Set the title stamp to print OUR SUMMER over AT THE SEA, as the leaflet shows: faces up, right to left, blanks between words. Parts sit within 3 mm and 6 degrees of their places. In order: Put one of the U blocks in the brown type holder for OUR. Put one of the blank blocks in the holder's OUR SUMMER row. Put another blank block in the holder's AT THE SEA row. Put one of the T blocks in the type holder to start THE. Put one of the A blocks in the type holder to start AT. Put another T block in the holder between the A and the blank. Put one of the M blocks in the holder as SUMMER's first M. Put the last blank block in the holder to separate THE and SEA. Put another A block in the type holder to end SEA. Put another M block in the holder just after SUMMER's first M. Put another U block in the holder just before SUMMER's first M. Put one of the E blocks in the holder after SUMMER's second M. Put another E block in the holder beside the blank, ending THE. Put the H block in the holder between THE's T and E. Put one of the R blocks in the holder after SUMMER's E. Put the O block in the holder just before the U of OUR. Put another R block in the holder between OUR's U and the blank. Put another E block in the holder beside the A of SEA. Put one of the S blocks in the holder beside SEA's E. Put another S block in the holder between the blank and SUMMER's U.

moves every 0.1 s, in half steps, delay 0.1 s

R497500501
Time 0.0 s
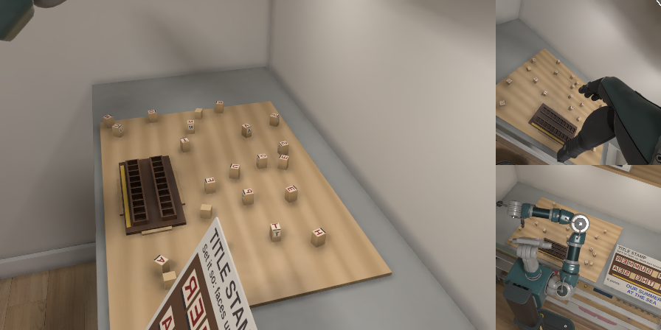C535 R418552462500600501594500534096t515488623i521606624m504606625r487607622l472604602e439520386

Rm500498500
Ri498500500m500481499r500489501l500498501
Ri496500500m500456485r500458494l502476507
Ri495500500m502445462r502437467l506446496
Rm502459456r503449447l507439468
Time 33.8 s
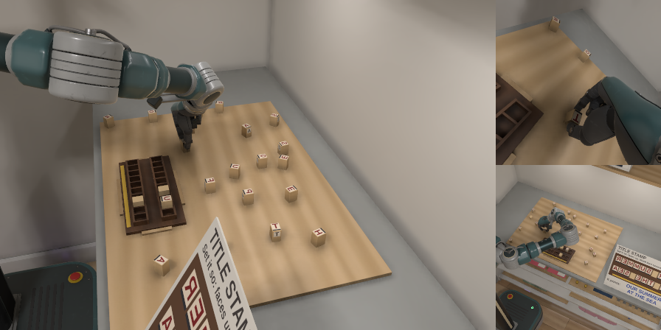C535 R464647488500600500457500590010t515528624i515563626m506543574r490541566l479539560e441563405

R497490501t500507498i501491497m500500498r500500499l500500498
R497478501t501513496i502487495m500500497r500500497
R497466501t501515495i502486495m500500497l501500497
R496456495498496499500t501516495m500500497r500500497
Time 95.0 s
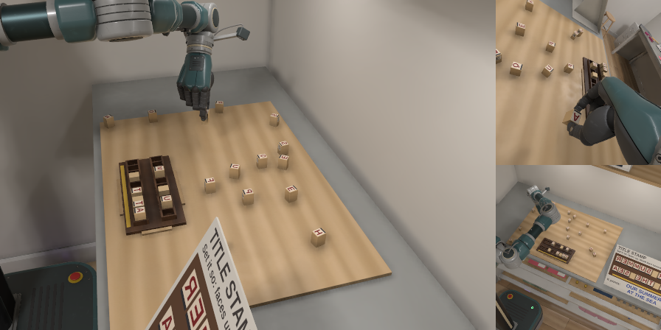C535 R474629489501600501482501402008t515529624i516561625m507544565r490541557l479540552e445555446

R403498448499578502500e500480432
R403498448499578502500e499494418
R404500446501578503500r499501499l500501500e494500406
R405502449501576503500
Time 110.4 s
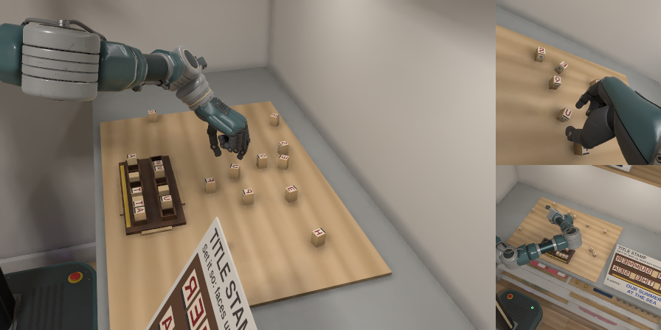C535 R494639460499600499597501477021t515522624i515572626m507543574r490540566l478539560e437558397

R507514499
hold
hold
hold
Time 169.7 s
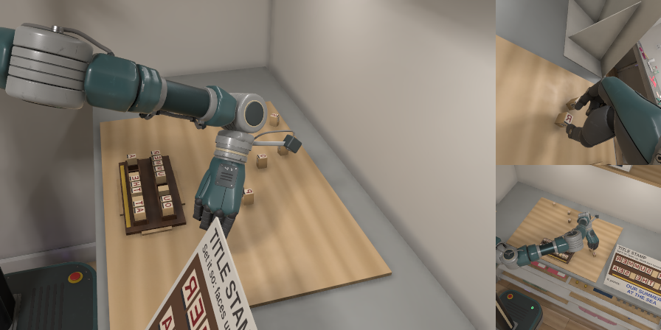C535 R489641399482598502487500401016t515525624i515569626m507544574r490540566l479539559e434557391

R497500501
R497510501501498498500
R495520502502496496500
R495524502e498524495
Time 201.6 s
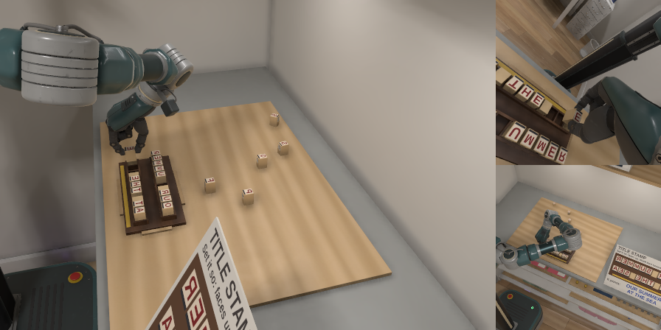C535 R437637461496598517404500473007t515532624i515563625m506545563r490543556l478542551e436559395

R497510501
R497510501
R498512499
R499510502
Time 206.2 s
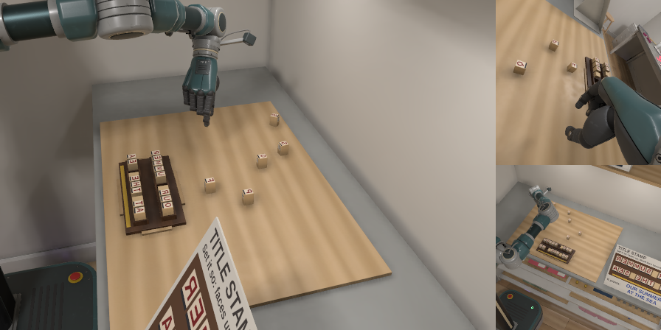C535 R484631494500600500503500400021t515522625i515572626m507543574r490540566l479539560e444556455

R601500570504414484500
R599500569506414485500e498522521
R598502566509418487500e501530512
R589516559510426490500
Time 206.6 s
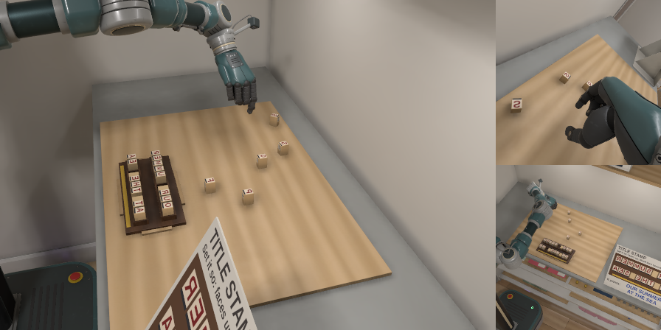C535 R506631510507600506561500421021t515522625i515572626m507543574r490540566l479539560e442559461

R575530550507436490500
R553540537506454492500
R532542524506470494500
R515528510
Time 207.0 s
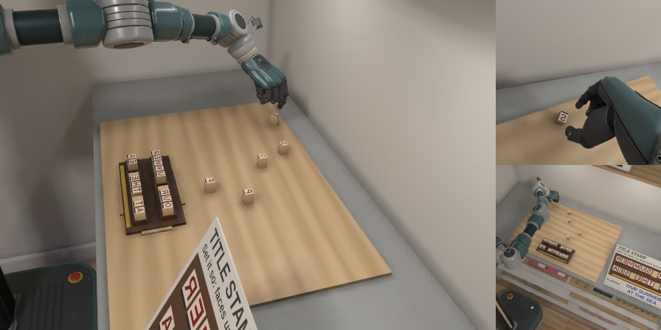C535 R521638520507599514588500452021t515522625i515572626m507543574r490540566l479539560e441568465

R504512502
R498502499501498498500
hold
hold
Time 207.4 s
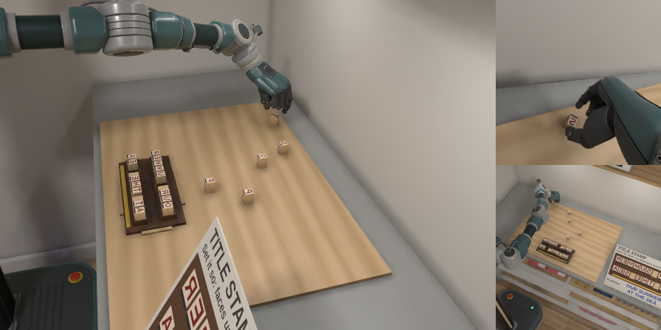C535 R523641520508599515590500456021t515522625i515572626m507543574r490540566l479539560e441570465

R494510499502502501500e499522502
R493520496502504501500t500503500i500497500e497528501
R494526494t500505500i500495500e497530505
R496522498t500505500i500495500e494526508
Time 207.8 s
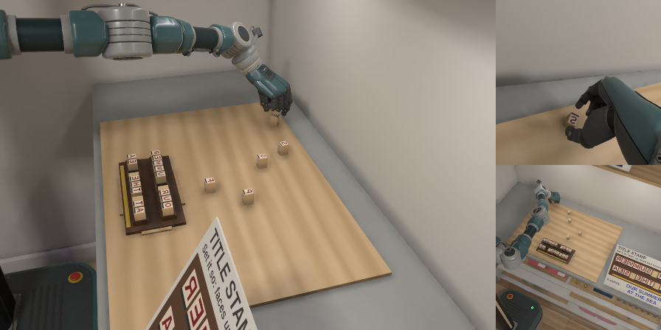C535 R522643520507598516589501455020t515522625i515571626m507543574r490540566l479539560e441572464

R496514500t500505500i500495500e494520506
R495506502t500505500i500495500e495516504
Rt500505500i500495500
Rt499504500i500494500
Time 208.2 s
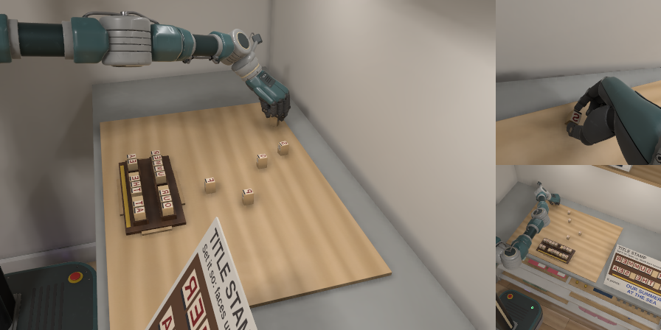C535 R522647520508598516589501454010t515529625i515565626m507543574r490540566l479539560e441576464

R496498498t500503499i500496499
R496492500t500508497i501491497m500500498r500500498l500500498
R497480501t501514495i502487495m500500497r500500497
R496466500500502500500i502487495l501500497
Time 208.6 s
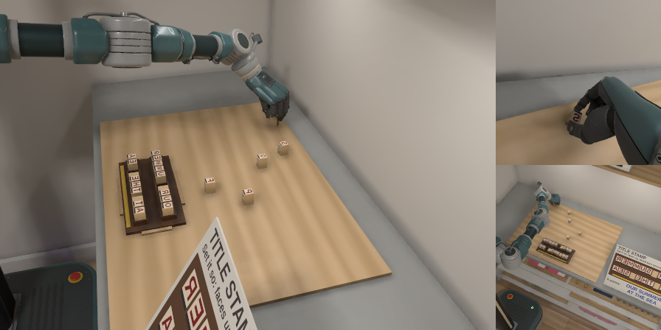C535 R522646519508598516589500454008t515530625i515563626m507543574r490540565l479539559e441576464

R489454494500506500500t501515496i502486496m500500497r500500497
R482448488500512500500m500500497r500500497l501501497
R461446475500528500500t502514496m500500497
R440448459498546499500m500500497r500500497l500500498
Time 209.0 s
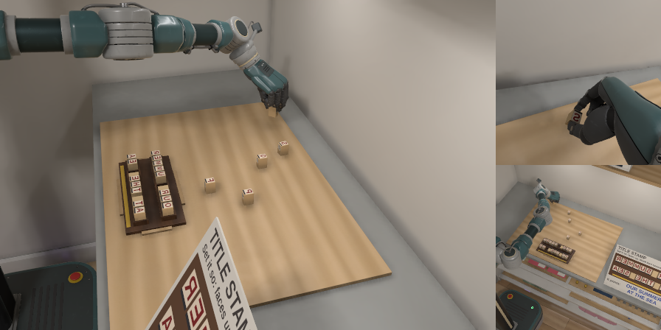C535 R520637518509598516587501450007t515531624i515562626m507543570r490540562l479539556e443569460

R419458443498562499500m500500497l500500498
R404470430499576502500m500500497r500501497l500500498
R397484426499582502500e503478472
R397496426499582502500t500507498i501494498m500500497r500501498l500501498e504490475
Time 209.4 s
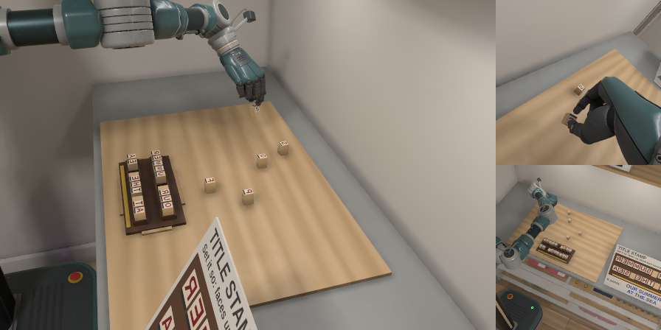C535 R505628506515598511557500418000t516539622i517553623m507544566r490540559l479540553e445561451

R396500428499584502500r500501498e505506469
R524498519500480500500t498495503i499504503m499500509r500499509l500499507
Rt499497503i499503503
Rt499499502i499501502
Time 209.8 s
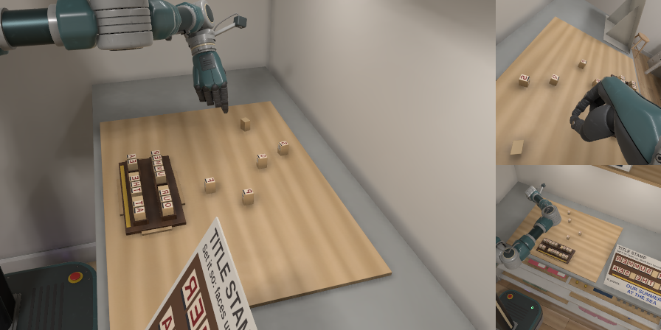C535 R493628497518598507528502404000t516540622i517553624m507543566r490541558l478540553e446559447

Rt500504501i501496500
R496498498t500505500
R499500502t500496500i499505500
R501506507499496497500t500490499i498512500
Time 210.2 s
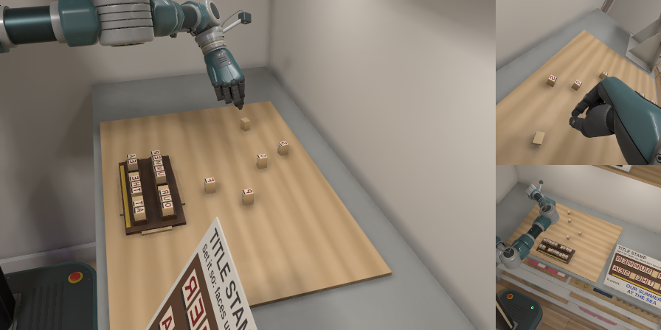C535 R497628501517598508538501407000t515540625i517553626m506544574r490540566l478539559e445559448

R501512514500492496500t500484499i498518500
R504524527505488491500t500485500
R507534538507484488500
R509542543506480485500
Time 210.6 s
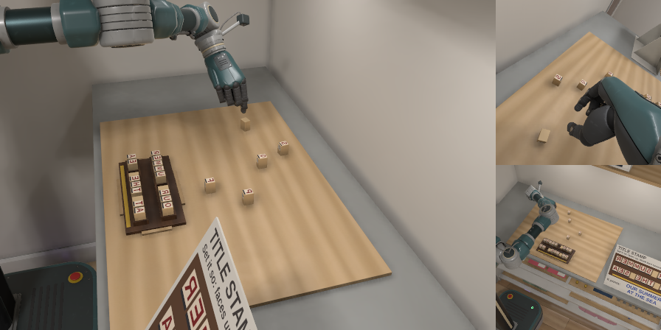C535 R498632505521597511544501410018t515524624i515570626m506544574r490540566l478539559e445561451

R510538540506482485500t500499500
R506528531507486488500
R504516518504490493500
R499508506502496496500
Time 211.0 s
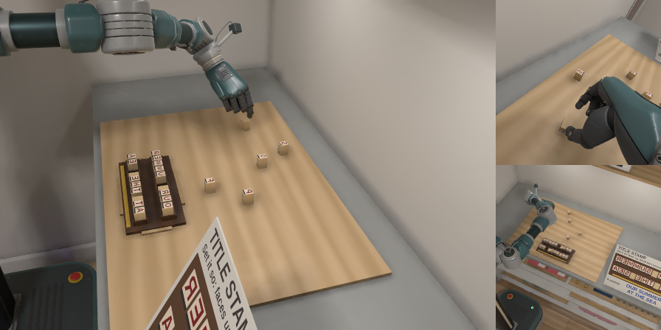C535 R501639512528594518555499416021t515522624i515571626m506544574r490540566l478539559e444565454

hold
R497498501
hold
hold
R498504504
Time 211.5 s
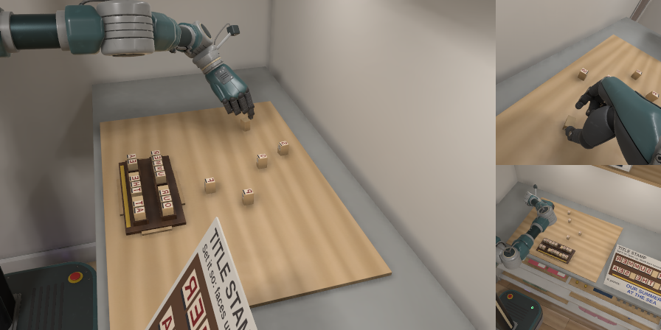C535 R501640513529594519555499417021t515522624i515571626m506544574r490540566l478539559e444566454

R498508504502498501500
R499510502
R499510502
R497510501
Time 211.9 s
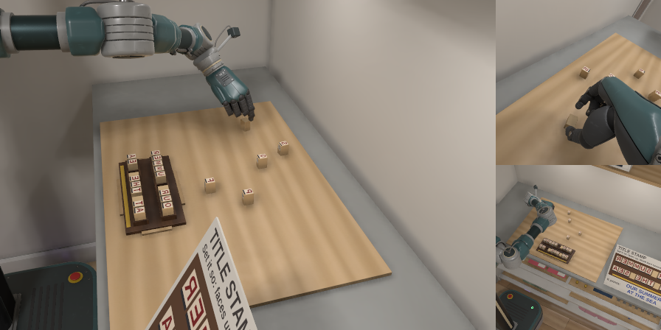C535 R502641513528594520556500417021t515522624i515571626m506544574r490540566l478539559e444566454

R497510501
R497510501
R497512501
R497510501
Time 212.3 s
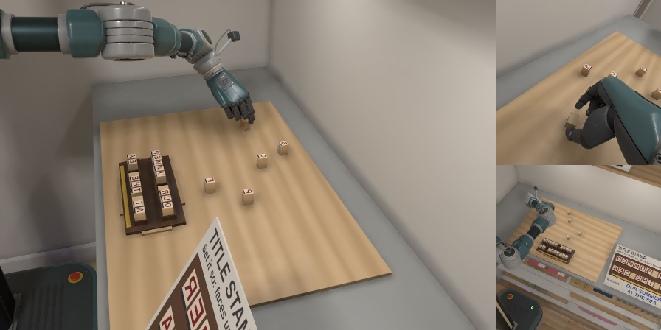C535 R501644513528594520556500417021t515522624i515571626m506544574r490540566l478539559e444568454

R497510501
R496510503
R496510503
R497510501
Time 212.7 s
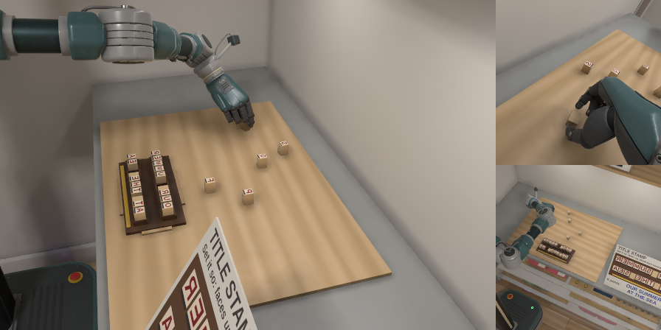C535 R501647513528594520556500417021t515522624i515571626m506544574r490540566l478539559e444570455

R497508501
R497504501
hold
hold
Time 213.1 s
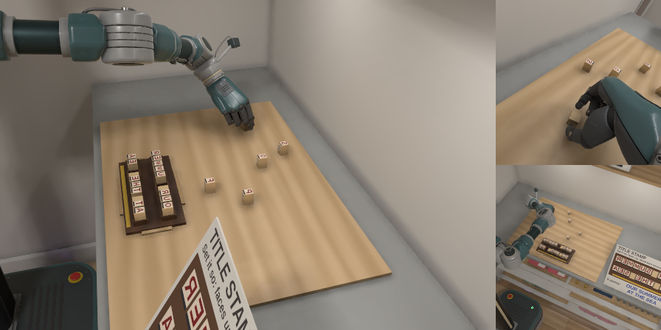C535 R501648513528594520556500417021t515522624i515571626m506544574r490540566l478539559e444571455

hold
hold
hold
R496498498
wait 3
Rt500505500i500493499
hold
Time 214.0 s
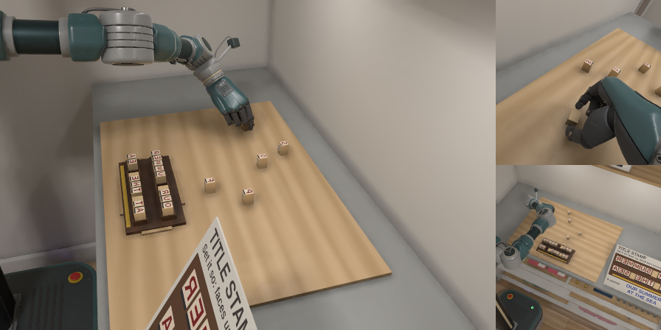C535 R501648513528594520556500417020t515522624i515571626m506544574r490540566l478539559e444571455

Rt500505500i500493500
Rt500504500i500495500
Rt500504500i500495500
Rt500504500i501494500
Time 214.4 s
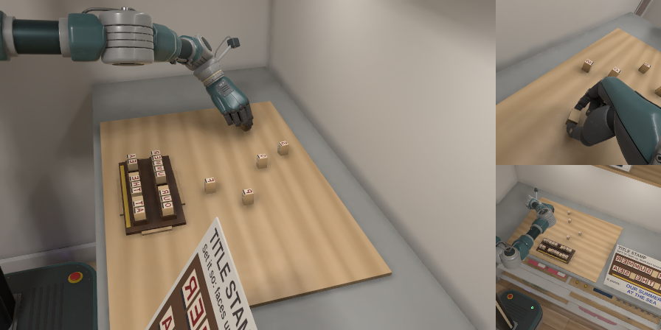C535 R501648513528594520556500417011t515528624i515563626m506544574r490540566l478539559e444571455

R497496501t500502499i500496499
R497488501t500507498i501492497m500500498r500500498l501500499
R499478502t501513496i502487495m500500497r500500497l501500497
R499466502t501515496
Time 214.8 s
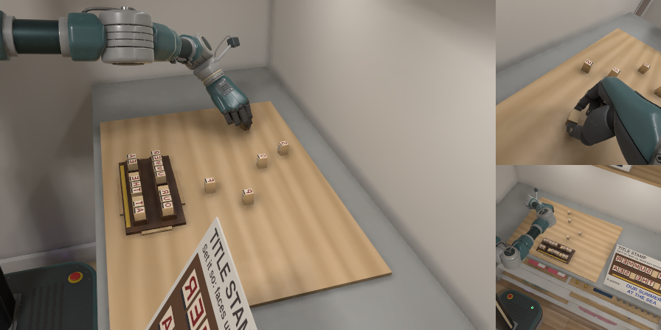C535 R501647513528594520556500417010t515528624i515561625m506544574r490540566l478539559e444570455

R497462501497500501500t502516496i502487496m500500497r500500497l501500497
R493464501495498502500m500500497r500500497l501501498
R484474500490492506500m500500497l501501498
R474486497481486510500t501514496m500500497r500500497l500500498
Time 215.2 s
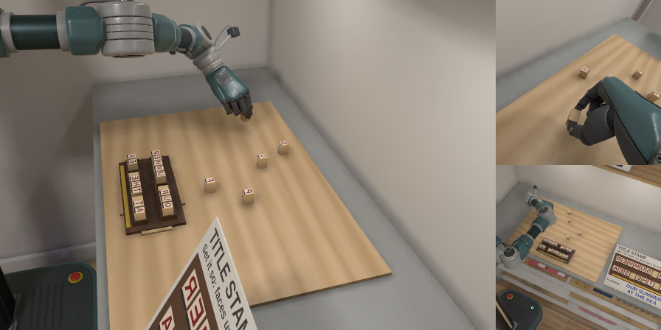C535 R500639513527595518557499418008t515530624i515561625m506544570r490540561l479540555e444565454

R462496498470478513500
R450498500460472519500m500500497r500501497l500500498
R442498498454468523500
R438500496451466524500m500500497r500501498l500501498
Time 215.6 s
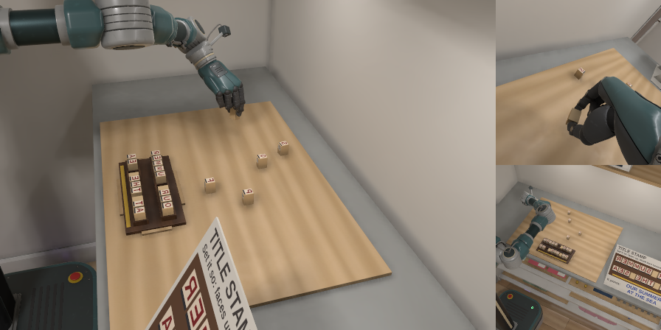C535 R493638512516599501569490429008t515530624i515561625m506544567r490540559l479540553e444562457

R438500496451466524500
R437500498451466524500t502514496m500501498r499501498l500501499e488502535
R436502497451464524500e494522524
R436504497451464524500
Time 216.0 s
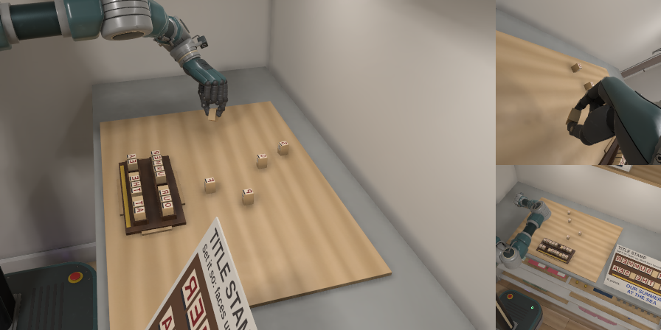C535 R478638510501593463589482459008t515530624i515561625m506545564r490541557l478541551e441562465

R437504495451466524500m500500499r500502499l500501499
R436502497451466524500
R437502498454468523500
R446504496460472519500
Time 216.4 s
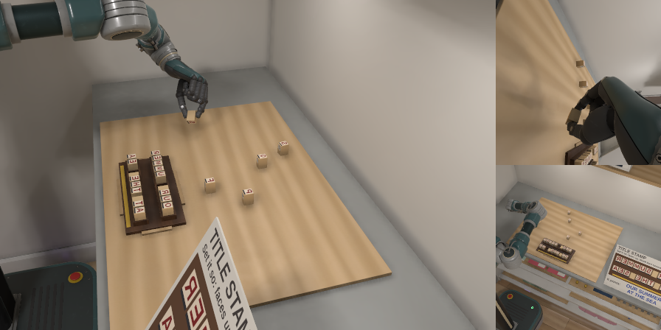C535 R464639507500573432599490489009t515530624i515561625m506545563r490543555l478542551e438562473

R455504494469478515500
R470502497479486509500
R483508498487492507500
R491528500e508580477
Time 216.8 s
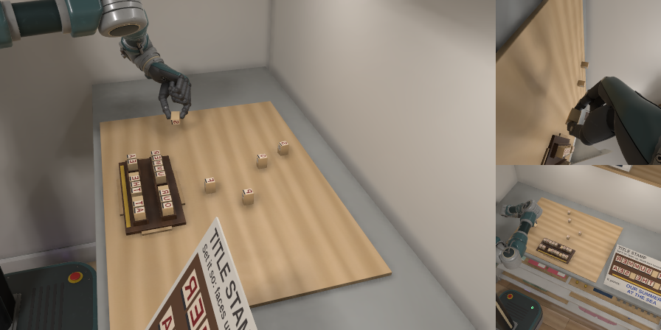C535 R456639506505559419600498504009t515530624i515561625m506545563r490543555l478542550e436563477

R496544500e507596474
R500546496e498564487
R500530500e496532495
R496514500e497522496
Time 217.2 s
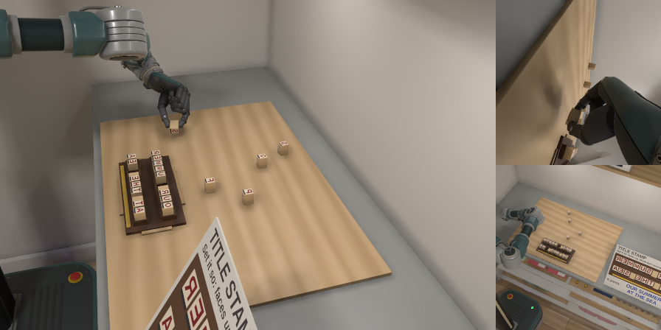C535 R456646506504557418600501506009t515530624i515561625m506545563r490543555l478542550e436576473

Re499506502
R498500499
hold
R498502499
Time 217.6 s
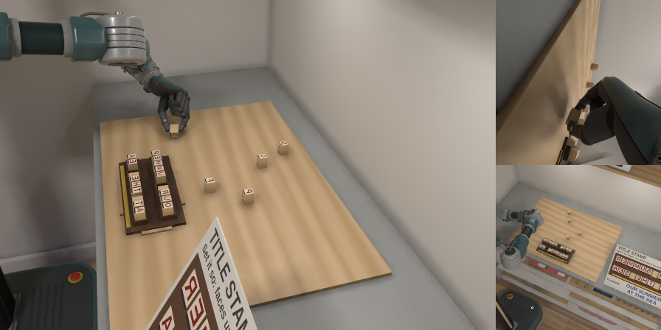C535 R455648506505557418600500506009t515530624i515561625m506545563r490543555l478542550e436578473

R498506499
R500510500501498498500e498514499
R500510500e498518495
R498508499
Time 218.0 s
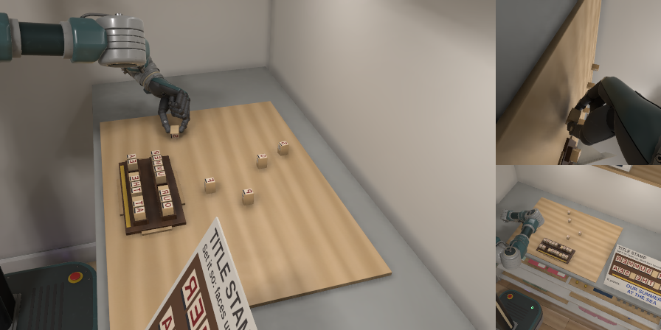C535 R456650506505557418600500506009t515530624i515561625m506545563r490543555l478542550e436580473

R498506499
R498498499
R498496499
hold
